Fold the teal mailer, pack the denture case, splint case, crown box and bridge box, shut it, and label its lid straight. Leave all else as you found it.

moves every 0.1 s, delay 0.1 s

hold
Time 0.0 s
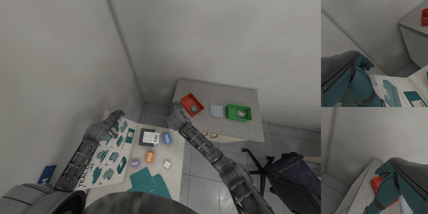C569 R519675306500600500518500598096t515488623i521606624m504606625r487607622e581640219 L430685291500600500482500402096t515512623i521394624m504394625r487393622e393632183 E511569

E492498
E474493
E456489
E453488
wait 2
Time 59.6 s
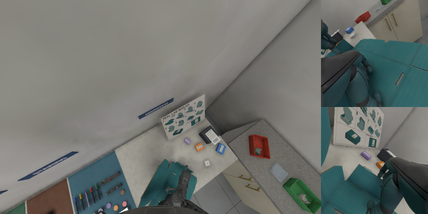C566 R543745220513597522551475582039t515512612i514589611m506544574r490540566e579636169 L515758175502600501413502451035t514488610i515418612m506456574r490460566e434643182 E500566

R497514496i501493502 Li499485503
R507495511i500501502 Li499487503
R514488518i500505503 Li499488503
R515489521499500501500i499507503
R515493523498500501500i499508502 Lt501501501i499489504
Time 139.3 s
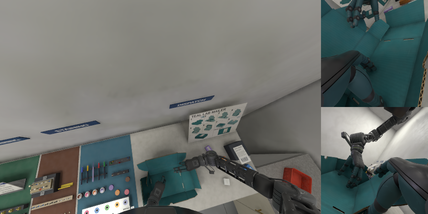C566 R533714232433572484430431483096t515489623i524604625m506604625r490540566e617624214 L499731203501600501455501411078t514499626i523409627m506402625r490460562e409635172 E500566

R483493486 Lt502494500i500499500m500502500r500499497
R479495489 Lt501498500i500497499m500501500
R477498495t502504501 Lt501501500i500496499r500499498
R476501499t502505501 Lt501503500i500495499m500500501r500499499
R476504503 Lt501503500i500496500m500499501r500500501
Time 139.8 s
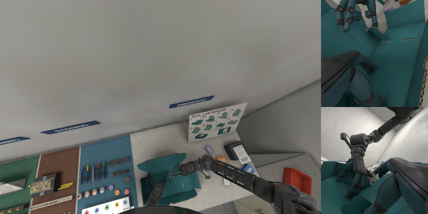C566 R523712227433572484430431483096t515489623i524604625m506604625r490540566e618624211 L499731204501600500455500411078t514498625i523406626m506404625r490458558e409635173 E500566

R476507505 Lt501503500r500500502
R482508505 Lt501504500i500498500r500501503
Lm500497500r500501503
R505498499t499501500 Lr500501503
R520491497 Lt501505499r500500503
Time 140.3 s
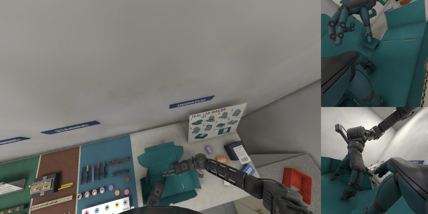C566 R515714228433572484430431483096t517493624i524604625m506604625r490540566e612629213 L499731204501600500455501411080t514499626i523402626m506405625r490459561e410635172 E500566

R531489498
R535493501t499500500
R534496504t499497500 Lr500500501
R533495504t499496500
R531489497
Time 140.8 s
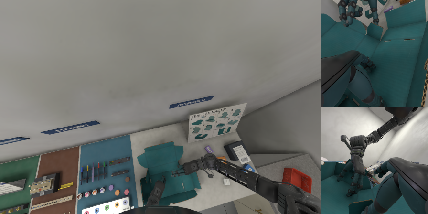C566 R531710229433572484430431483096t516492624i524604625m506604625r490540566e619622212 L499731204501600500455500411081t514499626i523402626m506406625r490459564e409635173 E500566

R528482486
R523481473 Lm500496501r500500501
R517486462
R512492454
R510495450
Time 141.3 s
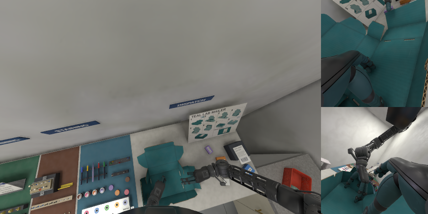C566 R543703217433572484430431483096t515490624i524604625m506604625r490540566e629611207 L499731204501600500455501411081t514500625i523402626m506406625r490459565e409635173 E500566

R510496450 Lt501505499
R512497450
R514499451500500498500
R516502453500500497500
R513503464
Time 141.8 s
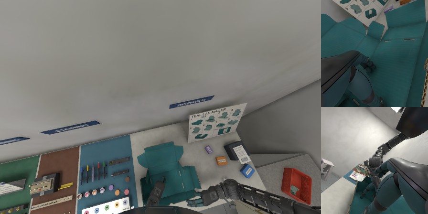C566 R549701193434573485429432483096t515490624i524604625m506604625r490540566e633603200 L499731204501600501455501411081t514500625i523402626m506406625r490459565e409635173 E500566

R507502481500499499500
hold
hold
hold
hold
hold
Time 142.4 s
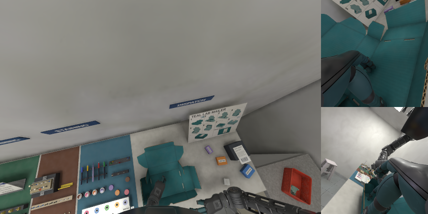C566 R552702186435574484428433482096t515490624i524604625m506604625r490540566e633601197 L499731204501600501455501411081t514500625i523402626m506406625r490459565e409635173 E500566

R498501499
hold
hold
hold
R497514500
R495527500
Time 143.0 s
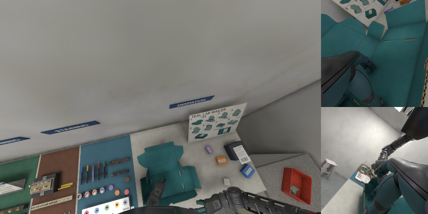C566 R552703185435574484428433482096t515490624i524604625m506604625r490540566e633602197 L499731204501600501455501411081t514500625i523402626m506406625r490459565e409635173 E500566

R492532500
R493528501
R492524501
R491520502
R491513510
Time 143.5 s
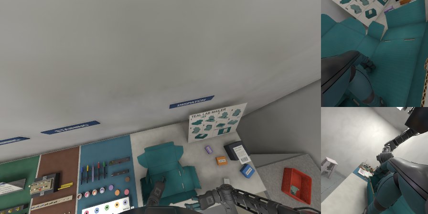C566 R548717186435574484428433483096t515490624i524604625m506604625r490540566e626614196 L499731204501600501455501411081t514500625i523402626m506406625r490459565e409635173 E500566

R490507519
R491501524
R491498524
R490495523
R486494521t499499500
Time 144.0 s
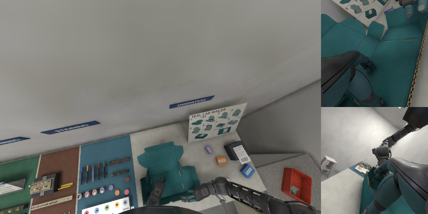C566 R543719196435574484428433483096t516490624i524604625m506604625r490540566e623618199 L499731204501600501455501411081t514500625i523402626m506405625r490459565e409635173 E500566

R482493517
R479492513
R476492506t497501500
R475492501
R474495494t497503501
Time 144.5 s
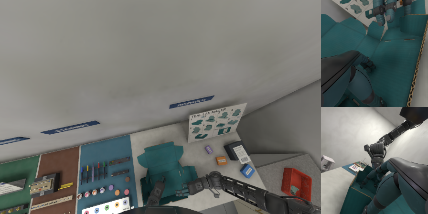C566 R533715203435574484428433483096t516487623i524604625m506604625r490540566e622619202 L499731204501600501455501411081t514500625i523402626m506406625r490459565e409635173 E500566

R476498489
R477501484t498504501
R481503483t499503501
R488503488t500503501
R498501496
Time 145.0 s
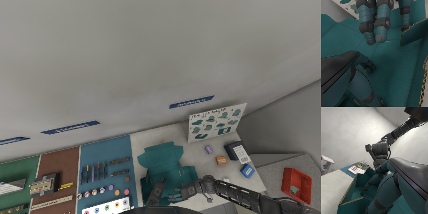C566 R522715197435574484428433483096t513490623i524604625m506604625r490540566e619622200 L499731204501600501455501411081t514500625i523402626m506406625r490459565e409635173 E500566

R511497509t502502501
R522495517
R532496517t502500500
R535497511t501499500
R535491508500501501500t501498500
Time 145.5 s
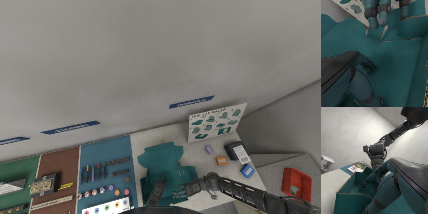C566 R532713202435574484428433482096t515492624i524604625m506604625r490540566e622619201 L499731204501600501455501411081t514500625i523402626m506406625r490459565e409635173 E500566

R532483507499501502500
R530475510499500502500
R529472516499500502500t500499500
R531475524
R531482527500500501500
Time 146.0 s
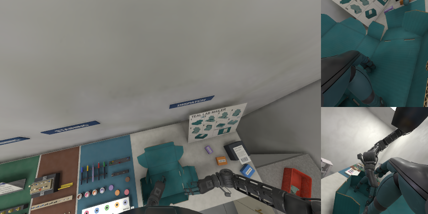C566 R548703208433572484429431484096t515490624i524604625m506604625r490540566e630608203 L499731204501600501455501411081t514500625i523402626m506406625r490459565e409635173 E500566

R520490521
hold
R499500500
hold
R501501499501501501500
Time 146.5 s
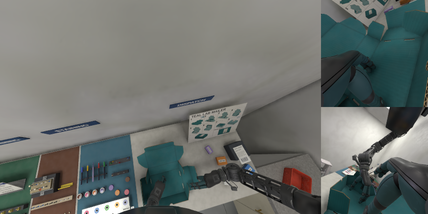C566 R555699215433572484430431483096t515490624i524604625m506604625r490540566e633602206 L499731204501600501455501411081t514500625i523402626m506406625r490459565e410635173 E500566

R503504499505506502500
R507507499509511504500
R509508498512514504500
R508509498513514505500
R507515499511512504500
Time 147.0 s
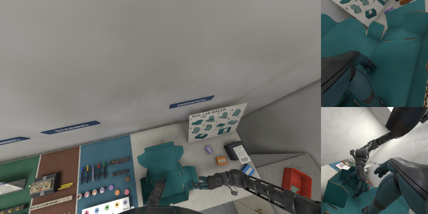C566 R558701216428569504431429485096t515490624i524604625m506604625r490540566e633603202 L499731204501600501455501411081t514500625i523402626m506406625r490459565e409635173 E500566

R504522499508509503500
R501530499
R497535499
R494534500501500500500
R493529498
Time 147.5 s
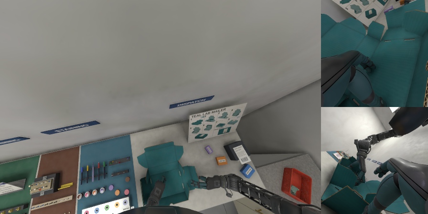C566 R558715216426565518433428485096t515490624i524604625m506604625r490540566e626614197 L499731204501600501455501411081t514500625i523402626m506406625r490459565e409635173 E500566

R494523497
R495517498
R496509499
hold
Rt504493498
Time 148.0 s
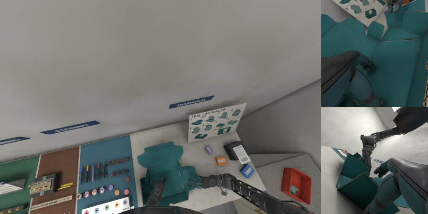C566 R556723215427566519432428484094t512496625i524604625m506604625r490540566e618623198 L499731204501600501455501410081t514500625i523402626m506406625r490459565e409635173 E500566

Rt505491498
R497502499t505490498
R493499498499500501500t506489497
R489497497t507488497
R487497496t507489497
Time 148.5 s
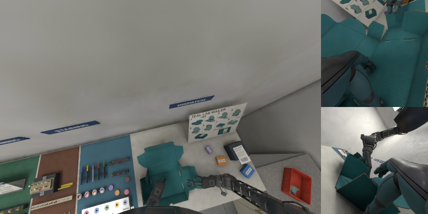C566 R555722215427566519432429484096t512491624i524604625m506604625r490540566e619622197 L499731204501600501455501410081t514500625i523402626m506406625r490459565e409635173 E500566

R486498495t508493498
R485499495t507496499
R484500496t507499500
R489501497t506501501
Rt506503501
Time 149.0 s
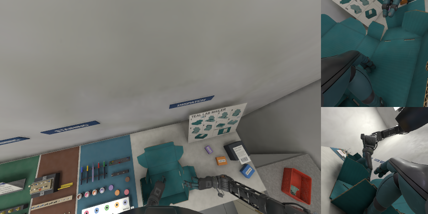C566 R549721214427566518431429484096t515482621i524604625m506604625r490540566e619622196 L499731204501600501455501410081t514500625i523402626m506406625r490459565e409635172 E500566

Rt506505502
Rt506507503
R496500498t505507503
R497494498t505508503
R497486498t505509503
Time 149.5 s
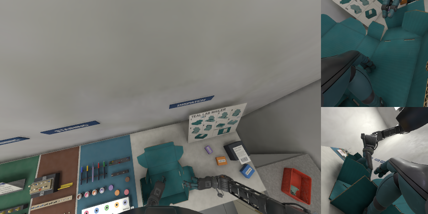C566 R549721214428566519431429484096t516484622i524604625m506604625r490540566e619622196 L499731204501600501455501411081t514500625i523402626m506406625r490459565e409635172 E500566

R496482498t504510503
R492481497t503510503e512487502
R489482496t502509503
R487482496499499501500t502509503
R485483495497498501500t502510503
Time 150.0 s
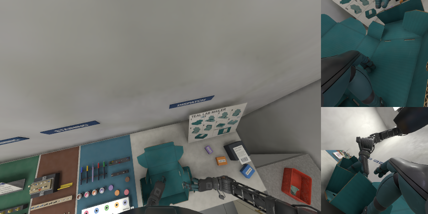C566 R544715211427566518431429484096t517487623i524604625m506604625r490540566e622618194 L497733201501600501455501411081t514500625i523402626m506406625r490459565e407637170 E500566

R483485496496496501500t502510503
R482486497494495500500
R480488497493494500500
R479490497492493500500t502507502
R479492497493492500500t502505501
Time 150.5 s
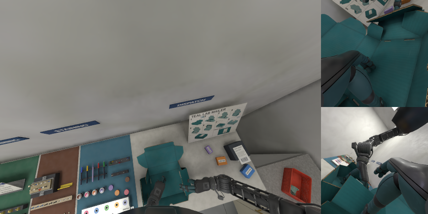C566 R539706212428569507431429485096t516493625i524604625m506604625r490540566e628612199 L499731204501600501455501411081t514500625i523402626m506406625r490459565e409635172 E500566

R478494496493493500500t502503501
R479495496494494500500t501500500
R486497497t501499500
R496499499t501499500
R509501501t500499500
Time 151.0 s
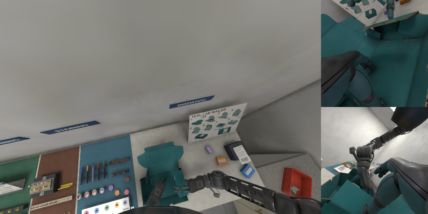C566 R531703210429570494431429484096t516493625i524604625m506604625r490540566e627613203 L499731204501600501455501411081t514500625i523402626m506406625r490459565e409635172 E500566

R520502503499500501500t500499500
R528501505498499500500t500498499
R529499507497497500500
R530493509496495500500t500498499
R530488508495494499500t499498500
